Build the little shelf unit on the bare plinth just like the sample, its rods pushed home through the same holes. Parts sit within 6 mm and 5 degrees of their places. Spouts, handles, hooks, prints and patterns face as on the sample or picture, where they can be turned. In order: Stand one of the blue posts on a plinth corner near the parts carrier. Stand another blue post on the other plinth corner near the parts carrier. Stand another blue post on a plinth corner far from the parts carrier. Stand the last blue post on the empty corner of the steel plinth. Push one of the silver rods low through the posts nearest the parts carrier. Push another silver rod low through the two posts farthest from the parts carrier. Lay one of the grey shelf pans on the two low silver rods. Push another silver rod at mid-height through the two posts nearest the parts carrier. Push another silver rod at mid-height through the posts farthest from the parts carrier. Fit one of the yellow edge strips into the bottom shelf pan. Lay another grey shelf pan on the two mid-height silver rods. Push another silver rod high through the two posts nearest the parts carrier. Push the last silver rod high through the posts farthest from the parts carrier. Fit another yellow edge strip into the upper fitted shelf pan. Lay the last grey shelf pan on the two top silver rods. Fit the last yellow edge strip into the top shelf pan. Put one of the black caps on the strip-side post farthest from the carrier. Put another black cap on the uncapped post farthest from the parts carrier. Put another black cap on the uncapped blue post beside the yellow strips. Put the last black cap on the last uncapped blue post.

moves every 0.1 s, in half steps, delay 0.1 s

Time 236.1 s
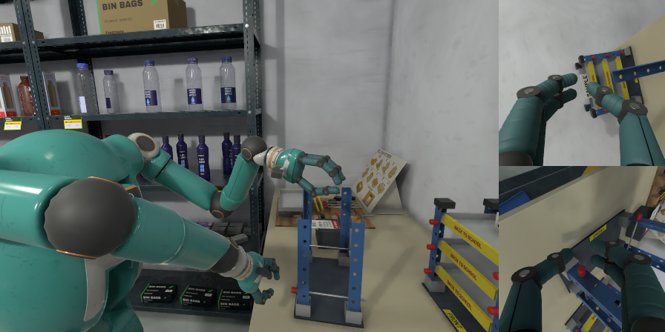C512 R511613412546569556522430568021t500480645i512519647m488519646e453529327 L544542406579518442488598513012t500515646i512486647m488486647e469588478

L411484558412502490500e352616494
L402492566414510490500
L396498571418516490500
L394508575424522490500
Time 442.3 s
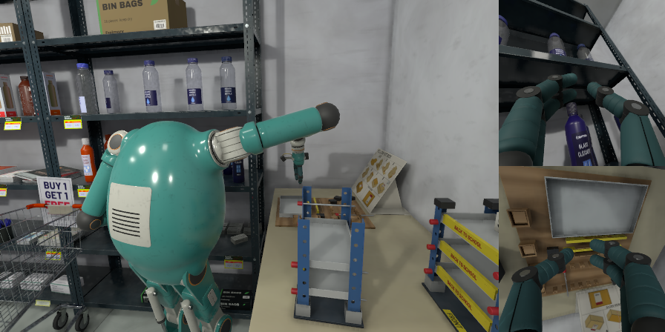C512 R563589571509597523505477597020t500481646i512518647m488518647e566511486 L409552588546417533583527452013t500516645i512486647m488486647e339603508

R588562480488512502500
R588562482488512504500
R588562482488514504500
R588562482488514502500e499534532
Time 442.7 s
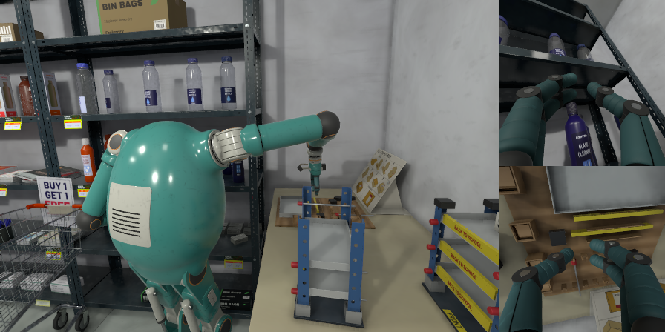C512 R582603567508599513515486598020t500481646i512518647m488518647e566518490 L409552588546417533583527452013t500516645i512486647m488486647e339603508

R588562480488512502500e497538538
R584558482490512502500
R578552484490512502500
R562540488492508500500
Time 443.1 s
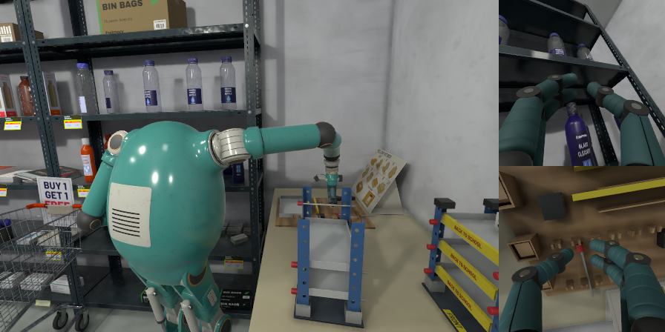C512 R600616563506600504524495597020t500481646i512518647m488518647e565529499 L409552588546417533583527452013t500516645i512486647m488486647e339603508

R540528491496506500500
R520514495
R506502498
hold
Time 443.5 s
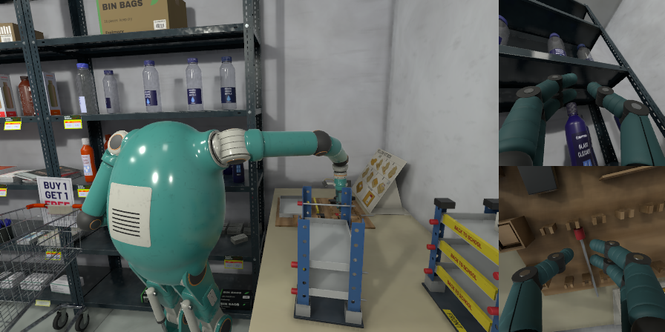C512 R606619562505600502526497596020t500481646i512518647m488518647e564534502 L409552588546417533583527452013t500516645i512486647m488486647e339603508

hold
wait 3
R502500500
hold
R500500500498500500500
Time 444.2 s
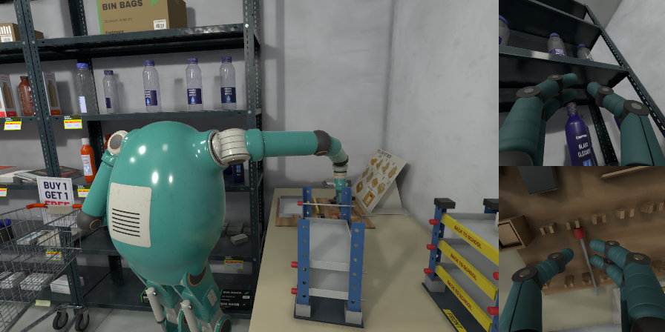C512 R606619562506600502527497596020t500481646i512518647m488518647e564533502 L409552588546417533583527452013t500516645i512486647m488486647e339603508

hold
hold
R492512498
R486524498500498502500
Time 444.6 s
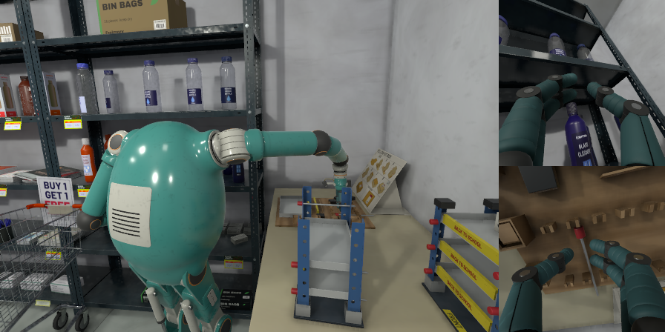C512 R606619562506600501527497596020t500481646i512518647m488518647e564534502 L409552588546417533583527452013t500516645i512486647m488486647e339603508

R488526498
R496524502
R500522502
R500520500
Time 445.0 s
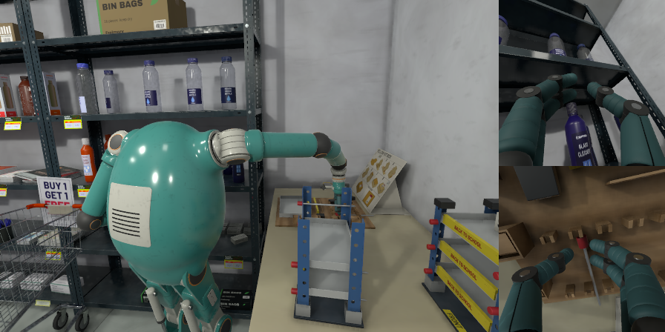C512 R604625561505600501526498597020t500481646i512518647m488518647e563537503 L409552588546417533583527452013t500516645i512486647m488486647e339603508

hold
R500504500
hold
hold
hold
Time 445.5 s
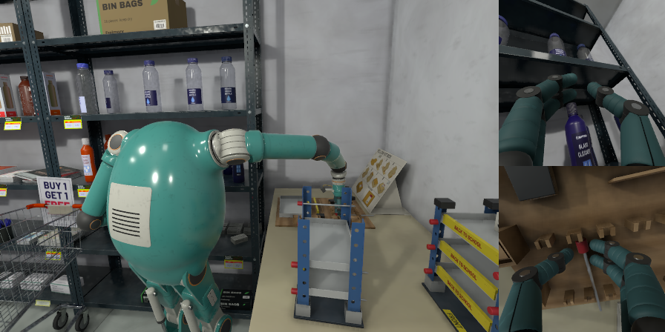C512 R604627562505600501526498597020t500481646i512518647m488518647e563538504 L409552588546417533583527452013t500516645i512486647m488486647e339603508

hold
Rt500505500i500494500m500494500
hold
Rt500505500
Rt500505500i500494500m500494500
Rt500505500i500494500m500494500
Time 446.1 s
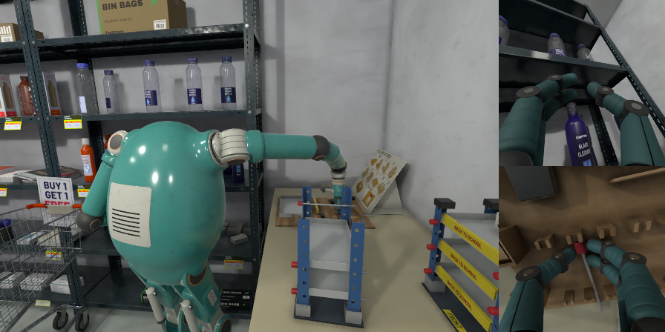C512 R604627562505600501526498597010t500485646i512513647m488513647e563538504 L409552588546417533583527452013t500516645i512486647m488486647e339603508

Rt500502499i500498499m500498499
Rt500505498i500496498m500497498
Rt500508496i500494497m500495497
Rt500510496i500493497m500493497
Rt500509496
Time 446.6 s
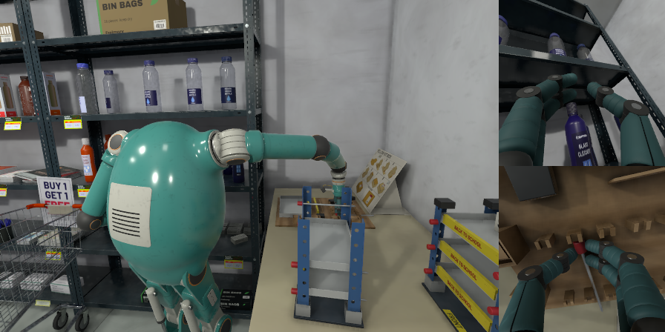C512 R604627561505600501526498597008t500486646i512512647m488512647e563538504 L409552588546417533583527452013t500516645i512486647m488486647e339603508

Rt500509496i500492497m500493497
hold
hold
R506500500
R514498498
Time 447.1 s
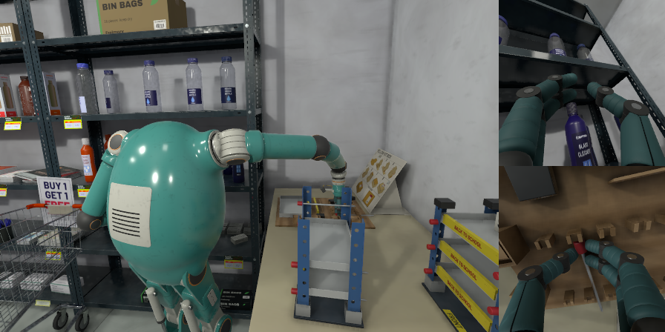C512 R604627562505600501526498597007t500487645i512512647m488511646e563538504 L409552588546417533583527452013t500516645i512486647m488486647e339603508

R516498498
R516498498
R516500500
R514500500
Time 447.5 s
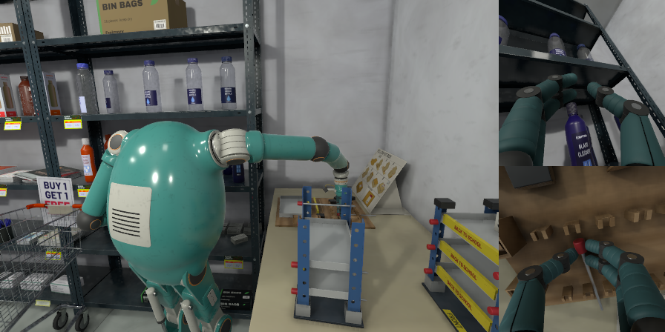C512 R607627561505600501526498597007t500487645i512512647m488511646e562540506 L409552588546417533583527452013t500516645i512486647m488486647e339603508

R508500500
hold
hold
Rt500507498i500494498m500495499
Rt500502499i500498499m500498499
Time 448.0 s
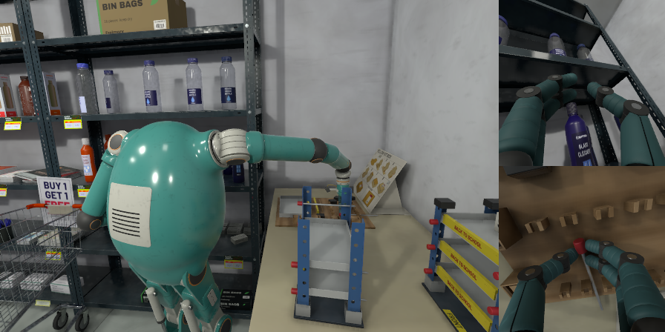C512 R609627561505600501526498597007t500487645i512512647m488511646e562541507 L409552588546417533583527452013t500516645i512486647m488486647e339603508

Rt500499500i500501500m500501500
Rt500498500i500502500m500502500
Rt500497500i500503500m500503500
Rt500496500i500504500m500504500
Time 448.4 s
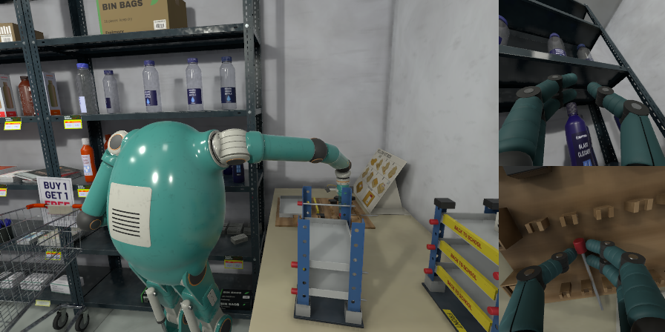C512 R609627561505600501526498597012t500484646i512514647m488513647e562541507 L409552588546417533583527452013t500516645i512486647m488486647e339603508

Rt500496500i500505500m500505500
hold
hold
hold
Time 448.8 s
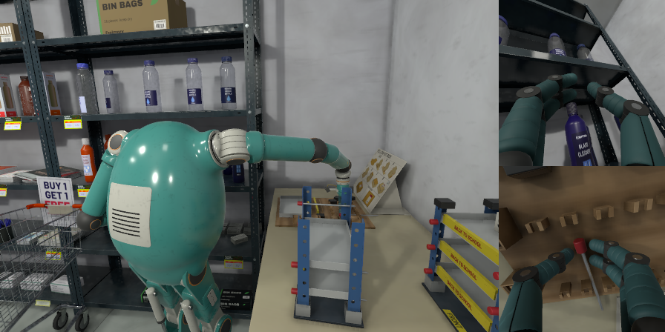C512 R609627561505600501526498597021t500481646i512519647m488518647e562541507 L409552588546417533583527452013t500516645i512486647m488486647e339603508

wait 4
R500500500500496500500
R496500500500486500500
R492502500500474500500
R490502500500470500500
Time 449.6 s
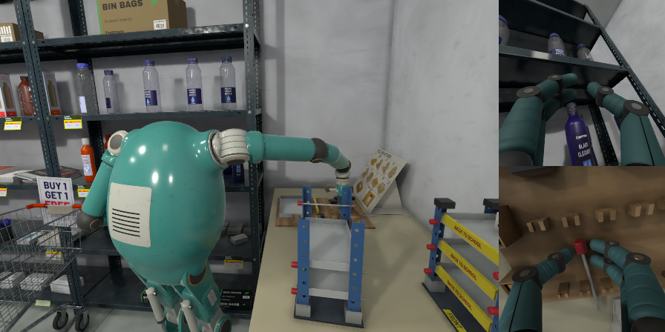C512 R608627561505600502516498599021t500481646i512519647m488518647e562541506 L409552588546417533583527452013t500516645i512486647m488486647e339603508

R490502500500472500500e502492496
R494502500500482500500
hold
hold
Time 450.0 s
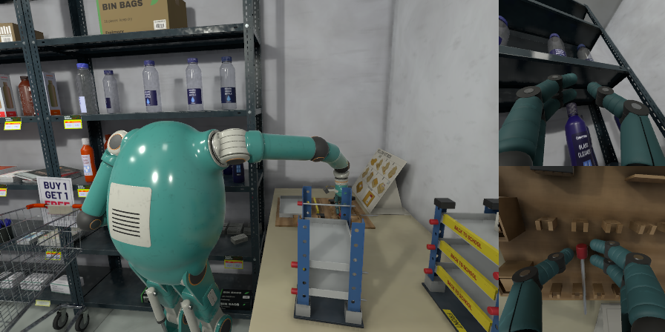C512 R607627561504600502502498600020t500481646i512519647m488518647e562539505 L409552588546417533583527452013t500516645i512486647m488486647e339602508

hold
Rt500504500i500494500m500495500
Rt500505500
Rt500505500i500494500m500494500
Rt500505500i500493500m500494500
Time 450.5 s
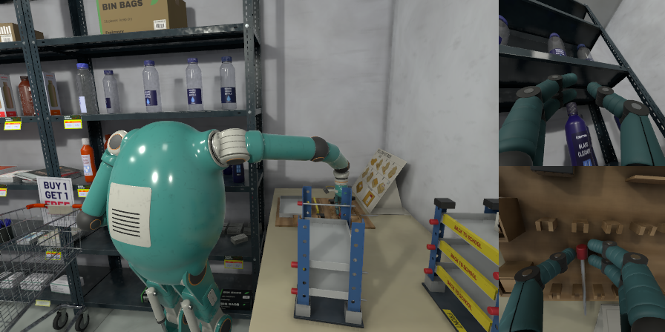C512 R607627561504600502502498600012t500485646i512515647m488514647e562540505 L408552588546417533583527452013t500516645i512486647m488486647e339603508

Rt500501500i500496500m500494500
Rt500502499i500497499m500499499
R502502498t500508497i500493497m500495498
Rt500515493i500489495m500491495
Rt500519491i500486494m500487494
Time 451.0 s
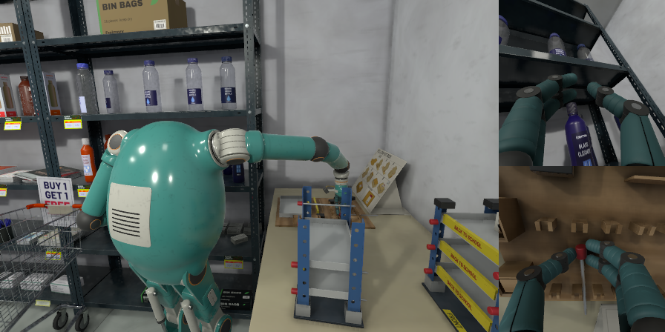C512 R607627561504600502502498600009t500486646i512513647m488512647e562540505 L409552588546417533583527452013t500516645i512486647m488486647e339603508

Rt500517492
Rt500511495i500490496m500492497
hold
hold
R500484500
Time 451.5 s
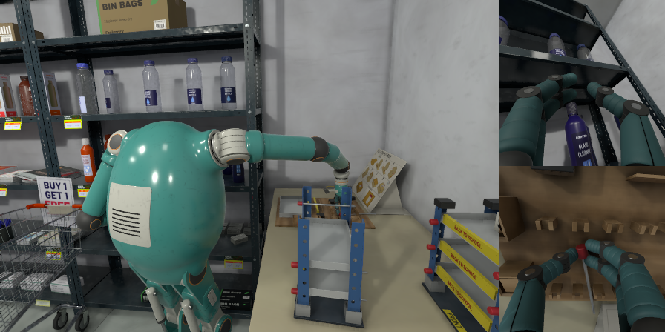C512 R607627561504600502502498600007t500487645i512512647m488510646e562540505 L409552588546417533583527452013t500516645i512486647m488486647e339603508

R500468500
R500454500
R498452500
R498454500
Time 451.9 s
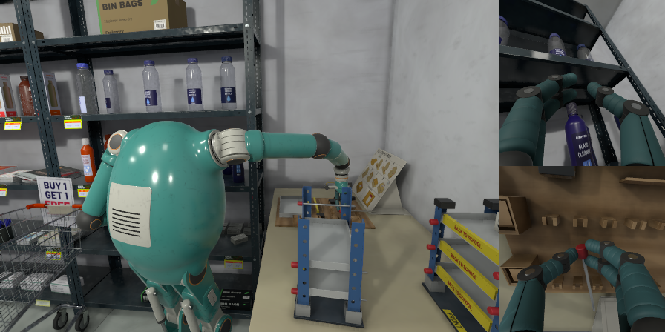C512 R607620561504600502502498600007t500487645i512512647m488510646e564534502 L409552588546417532583527452013t500516645i512486647m488486647e339603508

R500464500
R502478500
hold
hold
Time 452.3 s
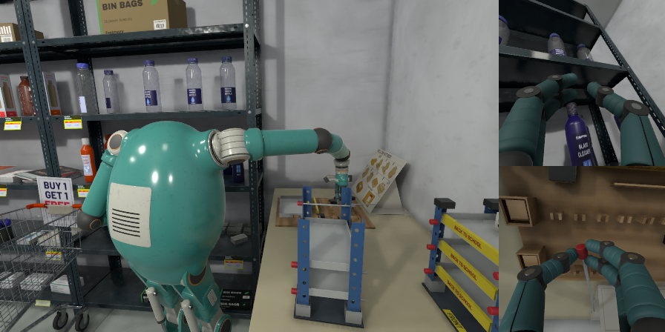C512 R607613561504600502502498600007t500487645i512512647m488510646e564531501 L409552588546417533583527452013t500516645i512486647m488486647e339603508

hold
hold
hold
R498502500
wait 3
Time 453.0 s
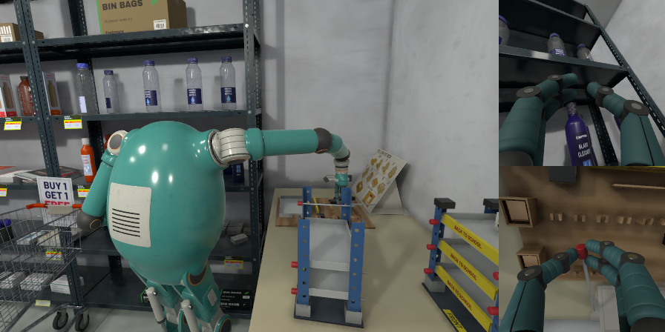C512 R607613561504600502502498600007t500487645i512512647m488510646e564531501 L409552588546417533583527452013t500516645i512486647m488486647e339603508

R484490498502496500500
R464478497504492502500
R444464495508488502500e511452450
R426454494510482504500
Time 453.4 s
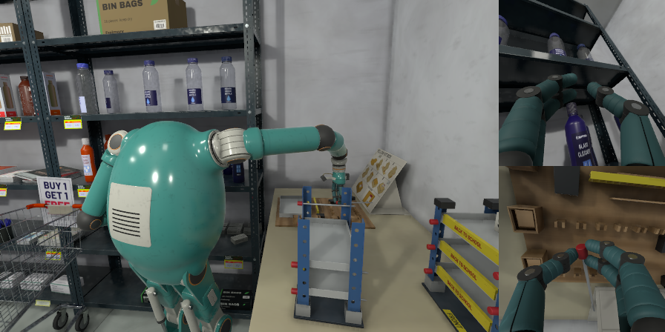C512 R599609561503600505497495600007t500487645i512512647m488510646e566525494 L409552588546417533583527452013t500516645i512486647m488486647e339603508

R414446494512480504500t500512495i500488495
R410448494512478506500t500514494i500487494m500491496
R408444494512476506500t500512495i500488495m500492497
R408444494512478506500t500514494i500487494m500491496
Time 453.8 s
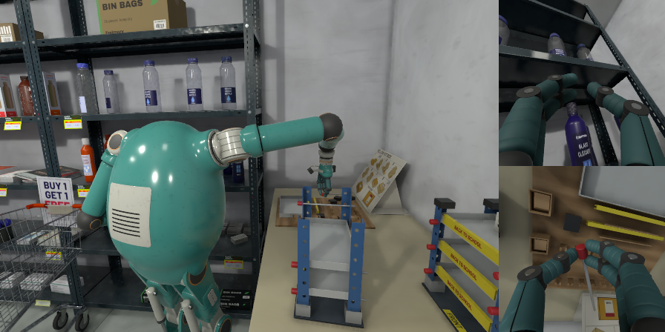C512 R580597559499599515481485597007t500487645i512512647m488510646e567516480 L409552588546417533583527452013t500516645i512486647m488486647e339602508

R408444494512478506500t500515493i500486494m500490496
R410446494512478506500t500516493m500489496
R410444494512478506500
R410444494512478504500
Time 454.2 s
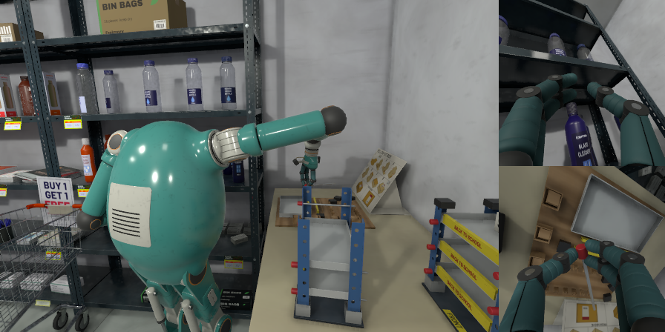C512 R561585558493597523466476591006t500487645i512512647m488510646e566511471 L409552588546417533583527452013t500516645i512486647m488486647e339602508

R408444496512476504500
R410446494510478506500e493480480
R410444494510478506500t500514494i500487495m500492497e492476486
R412444494512478506500t500515493i500486494m500490496
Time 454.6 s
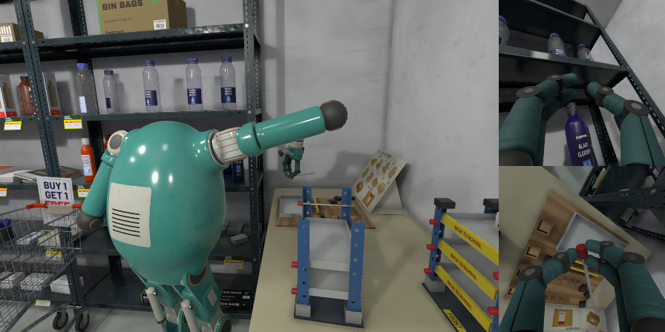C512 R540573556486594530452467581006t500487645i512512647m488510646e565506466 L409553588546418533583527452013t500516645i512486647m488486647e339603508

R410442496512478508500t500514494i500487495m500492496
R410448494510478510500t500512495i500489495m500493497
R410444496510476510500t500511495
R412446496508476508500t500512495
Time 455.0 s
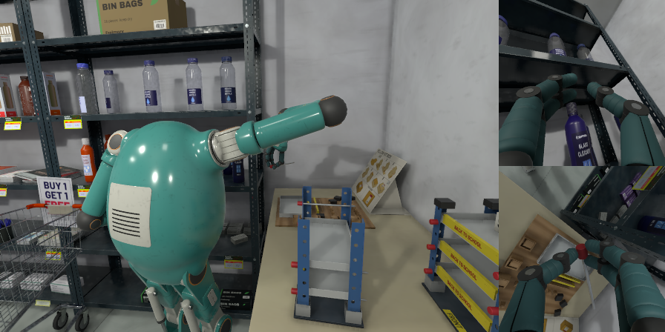C512 R521560555475590534442457569007t500487645i512512647m488510646e564503465 L409552588546417533583527452013t500516645i512486647m488486647e339602508

R416448496508478508500t500511495i500489496
R422452496508482510500
R440462498506486508500
R462476499504490504500
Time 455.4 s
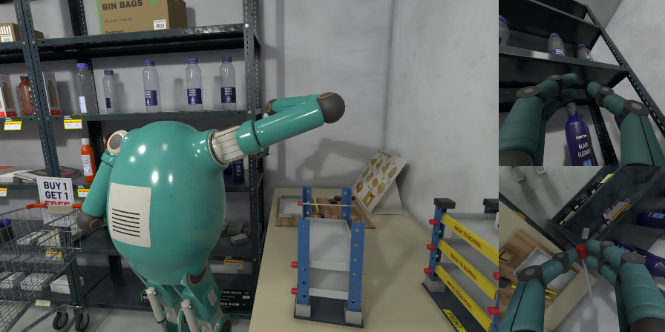C512 R504550554465587535435451558007t500487645i512512647m488510646e563501469 L409552588546417533583527452013t500516645i512486647m488486647e339602508

R480488499502494502500
R494496500502498502500
hold
hold
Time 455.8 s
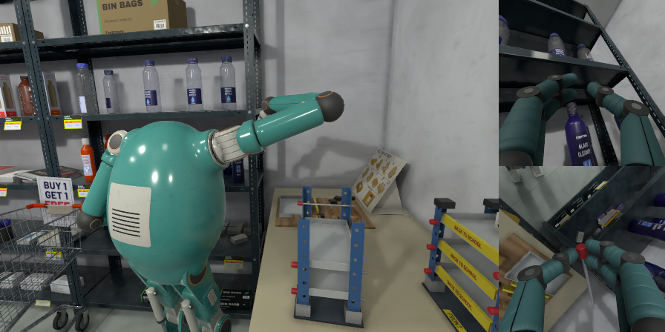C512 R501549554463586535434449556007t500487645i512512647m488510646e563501469 L409552588546417533583527452013t500516645i512486647m488486647e339602508

hold
R500500500 B499500496
B498499490
B497498484
B495497477
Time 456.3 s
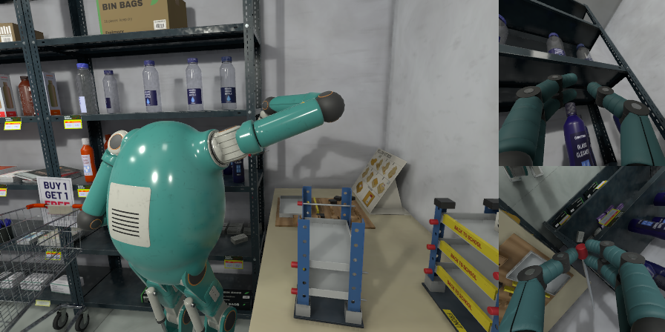C512 R503549552464586536436449557007t500487645i512512647m488510646e562501465 L410552588547417532582527450013t500516645i512486647m488486647e340602509

B494496470
B492496463
B491496457
B490495451
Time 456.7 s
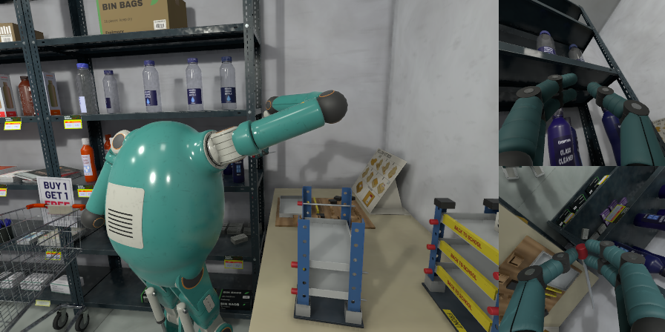C512 R508549541468586539442449563007t500487645i512512647m488510646e558501447 L420552586550417527577527442013t500516645i512486647m488486647e342603516

B489494446
B488494440
B487494436
B486493431
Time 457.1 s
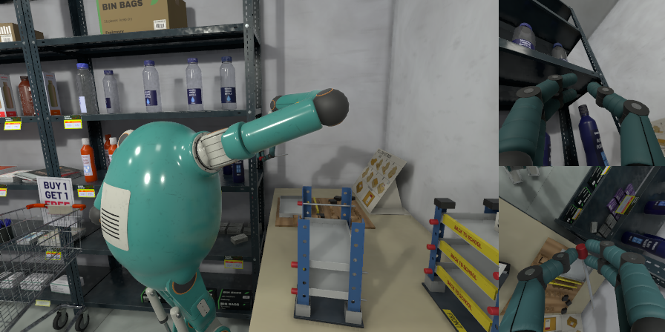C512 R515549522475586544453449572007t500487645i512512647m488510646e548501420 L435552581553417518566527430013t500516645i512486647m488486647e347603525

B485492428
B484492425
B483492421
B483492419
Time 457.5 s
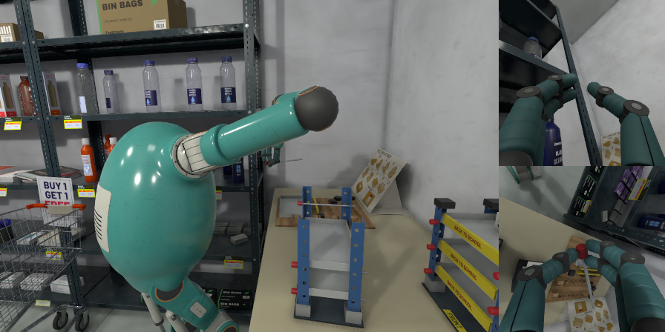C512 R518549495485586549470449581007t500487645i512512647m488510646e527501388 L454552571556417506549527417013t500516645i512486647m488486647e355603536

B483492417
B483492417
B483492416
B483492416
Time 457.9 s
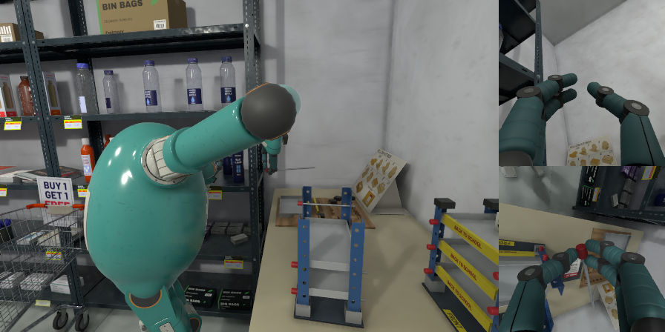C512 R515549465498586551491449586007t500487645i512512647m488510646e496501359 L471552554556417492527527408013t500516645i512486647m488486647e367603545

B482492416
B482492416
B483492418
B484492420
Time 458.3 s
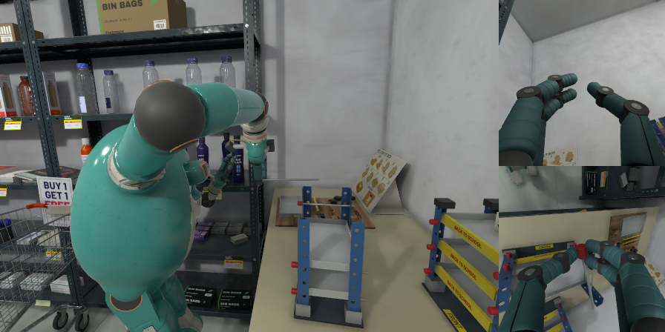C512 R504549437511586550513449585007t500487645i512512647m488510646e459501338 L484552534552417478503527404013t500516645i512486647m488486647e381603552

B484492424
B485492428
B486493431
B487494435
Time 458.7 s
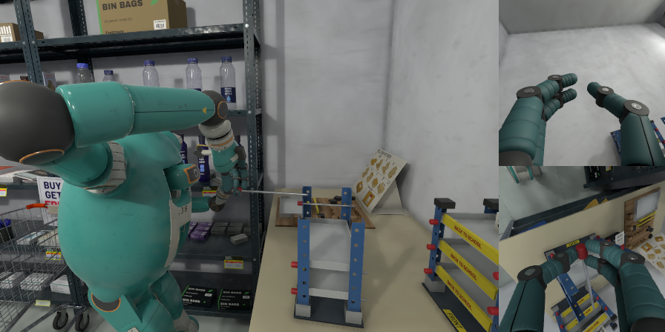C512 R488549414522586546532449580007t500487645i512512647m488510646e424501328 L491552513545417467481527406013t500516645i512486647m488486647e395603554

B487494439
B489494445
B490495450
B491495456
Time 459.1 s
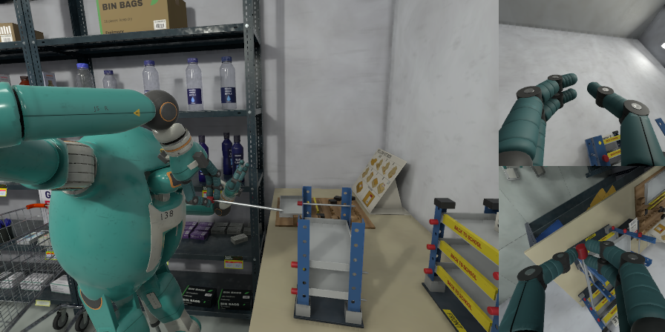C512 R472549400530586542546449573007t500487645i512512647m488510646e395501327 L493552497539417459464527411013t500516645i512486647m488486647e405603554

B492496462
B494497469
B495497475
B496498482
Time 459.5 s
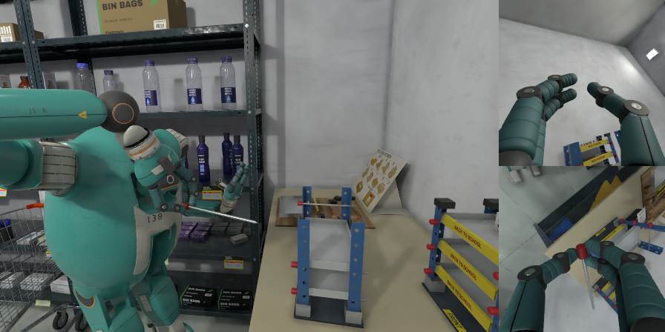C512 R462549392534586538553449567007t500487645i512512647m488510646e379501328 L493552487534417455455527415013t500516645i512486647m488486647e411603553

B498499489
hold
hold
hold
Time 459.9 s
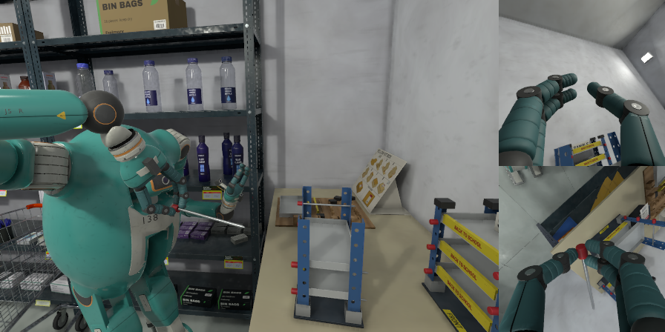C512 R459549391535586537555449566007t500487645i512512647m488510646e376501328 L493552484533417454452527416013t500516645i512486647m488486647e412602552

hold
hold
R504510512502496498500 Lt500501500i500498500m500498500
R513524524504494498500 L502500498
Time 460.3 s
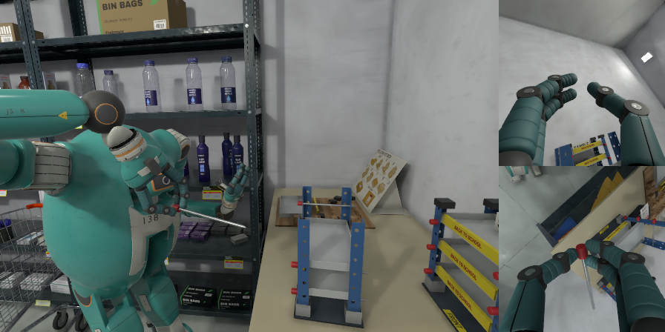C512 R460549391535586537555449566007t500487645i512512647m488510646e376501328 L493552484533417454452527416013t500516645i512486647m488486647e412602552

R521540539506488496500 L514496486506494502500
R527552551508484494500 L527488471512486502500
R530560559510482494500 L547478451522478503500
R532564565510482494500t500512495 L564472430530470505500
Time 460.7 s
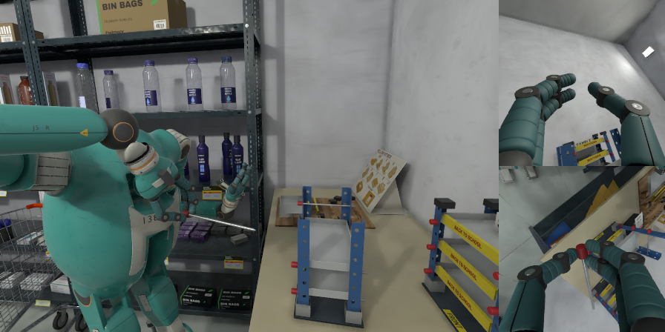C512 R464558401534583545547444568007t500487645i512512647m488510646e388506327 L497551480537421452458532415016t500517645i512484647m488484647e416605549

R534566565510482492500t500514494i500487495m500492497e578536502 L578470416540462505500
R534566565512482492500t500516493i500486494m500490496e578540506 L586470406548458505500
R534560561510482492500i500485494 L592474400556458505500
R533552551508484494500 L592480400560460504500
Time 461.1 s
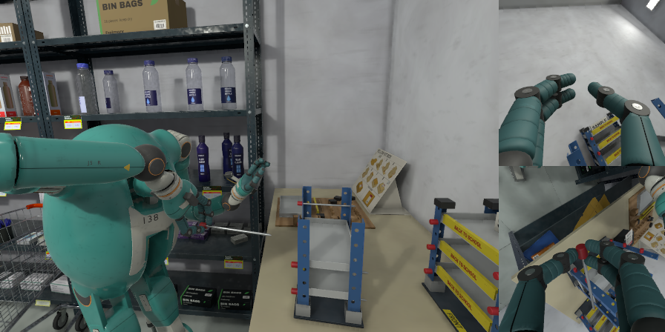C512 R471573415530577556534436569006t500487645i512512647m488510646e406515328 L515545461555439443480557420016t500517645i512484647m488484647e434611536

R533530527506490496500 L592484400566462502500
R530514505t500513494i500487494m500492496 L592492400574464502500
R520502497t500512495i500488495m500493497 L590498402582468500500e695418469
Rt500511495i500489495 L588504404588472502500e691390461
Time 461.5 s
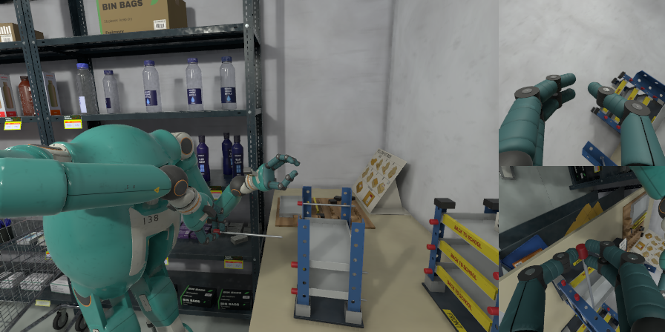C512 R478578421528574561528433569006t500487645i512512647m488510646e413519330 L536543439572471438497589454016t500517645i512484647m488484647e471602528

Ri500489496 L582510412592478502500e669372448
L572514418594486504500e640366436
L560520426596496506500
L550518433596504506500
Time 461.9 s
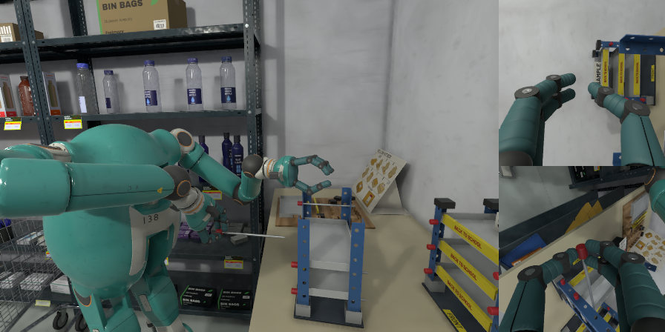C512 R478578421528574561528433569007t500487645i512512647m488510646e412519330 L553547421581514443497598520016t500517645i512484647m488484647e501575515

L539518441592510510500
L529518445590518514500
L517514452586526516500
L509512456585532520500
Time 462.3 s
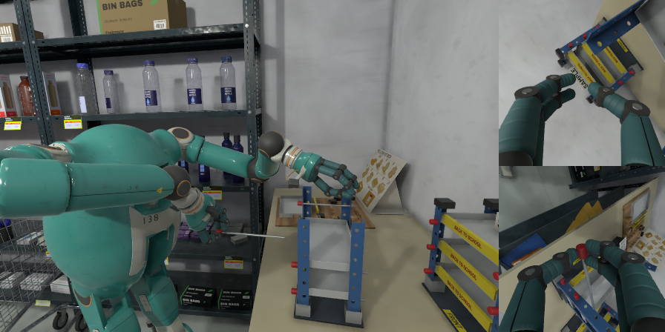C512 R478578421529574561528433569007t500487645i512512647m488510646e412519330 L561552408573555460496562578016t500517645i512484647m488484647e511549497

L501508462577536522500
L495504466569538524500
L491502474555532523500
L492498482540526519500
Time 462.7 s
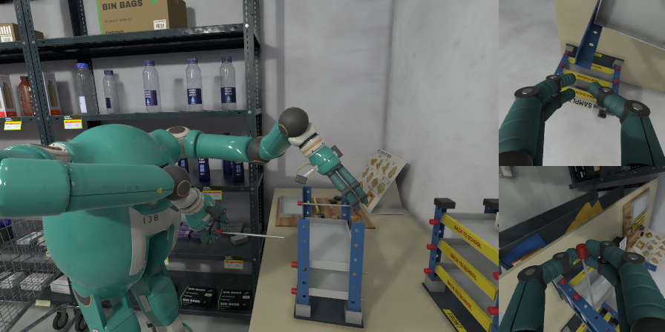C512 R478578421529574561528433569007t500487645i512512647m488510646e412519330 L560555401553583481514513598016t500517645i512484647m488484647e507530476

L496500492522516511500
hold
L502502502502500500500
hold
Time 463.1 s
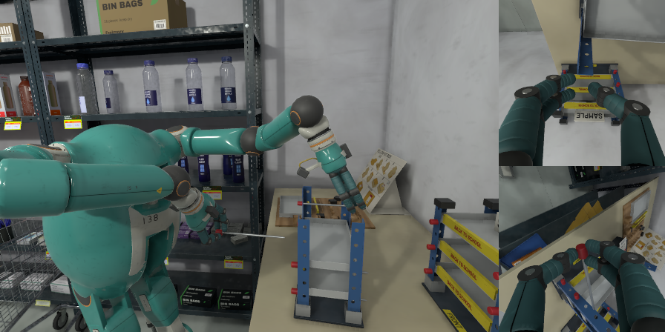C512 R478578421529574561528433569007t500487645i512512647m488510646e412519330 L559555399545589489523500597016t500517645i512484647m488484647e505526471

hold
L500512494
L502524488498500498500
L502534486
